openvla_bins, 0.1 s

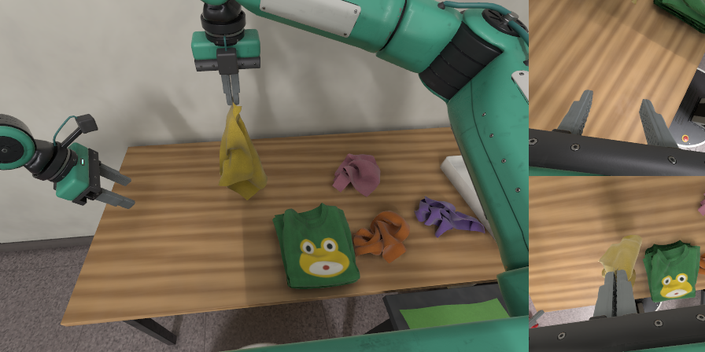R -64 -159 511, 0 59 80, 99 -8 6, 2. L -301 33 544, 45 41 79, 43 67 -60, 59. Base. Head -6 49. Camera 1429, 0 -66 -75

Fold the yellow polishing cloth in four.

128 128 128 128 128 128 1 128 128 128 128 128 128 136 128 128 128 128 128
